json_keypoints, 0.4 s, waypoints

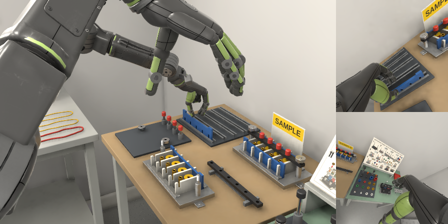R 424 -219 1335, 0 0 -100, 100 0 0, 96, tips 15 -12 123, 21 106 124, 4 106 125, -13 107 122, -28 104 102. L 554 521 931, 0 -1 -100, -92 -39 1, 20, tips 15 -29 124, 24 -64 126, 6 -64 125, -10 -41 66, -21 -39 59. Base. Camera 345 -737 1542, 7 90 -43, 99 -10 -3
{"right": {"points": [424.2, -218.6, 1454.7, 366.0, -218.7, 1334.8, 482.0, -218.8, 1334.6], "thumb": [15.0, -12.0, 123.1], "index": [21.1, 105.6, 124.2], "middle": [4.0, 106.3, 125.3], "ring": [-12.5, 106.7, 121.6], "little": [-28.1, 104.4, 102.2]}, "left": {"points": [554.5, 522.4, 1051.0, 535.9, 513.4, 931.1, 572.6, 529.0, 930.9], "thumb": [14.9, -29.3, 124.0], "index": [23.8, -64.3, 125.6], "middle": [6.1, -64.1, 125.4], "ring": [-10.3, -40.8, 65.6], "little": [-21.2, -39.1, 59.4]}, "base": [0.0, 0.0, 0.000]}

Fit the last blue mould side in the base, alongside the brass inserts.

{"right": {"points": [424.1, -219.2, 1454.7, 365.9, -219.1, 1334.8, 481.9, -219.2, 1334.6], "thumb": [14.9, -12.0, 123.1]}, "left": {"points": [554.1, 523.5, 1019.8, 535.8, 514.5, 899.9, 572.3, 530.1, 899.7], "thumb": [15.0, -29.2, 124.0], "index": [23.7, -64.7, 125.6], "middle": [6.0, -64.2, 125.4], "ring": [-10.4, -41.5, 65.5], "little": [-21.5, -39.1, 59.7]}, "base": [0.1, 0.2, 0.000]}
